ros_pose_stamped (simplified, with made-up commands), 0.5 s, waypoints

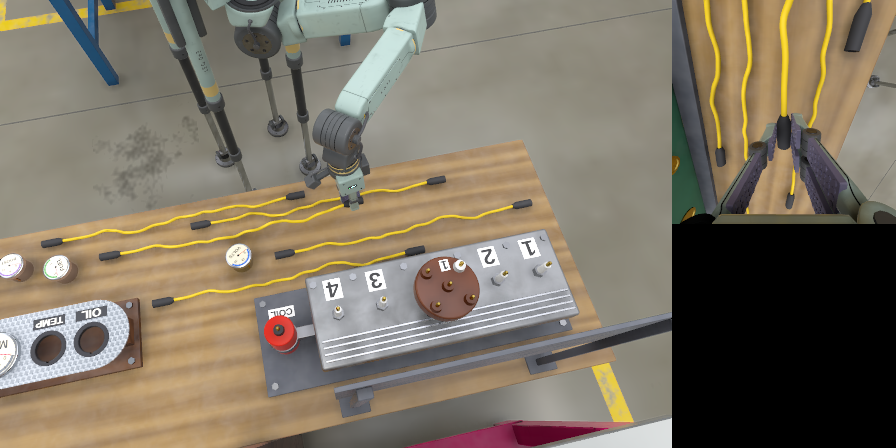R 678 -52 71, 13 6 -99, -96 27 -11, 17. Base. Camera 1036 -333 1022, -32 21 -92, 57 82 -1
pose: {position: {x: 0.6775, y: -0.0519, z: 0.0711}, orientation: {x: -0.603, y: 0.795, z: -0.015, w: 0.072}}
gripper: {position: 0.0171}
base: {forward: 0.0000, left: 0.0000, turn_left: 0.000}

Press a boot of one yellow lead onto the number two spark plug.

pose: {position: {x: 0.7266, y: -0.0274, z: 0.1550}, orientation: {x: -0.735, y: 0.639, z: -0.217, w: 0.065}}
gripper: {position: 0.0000}
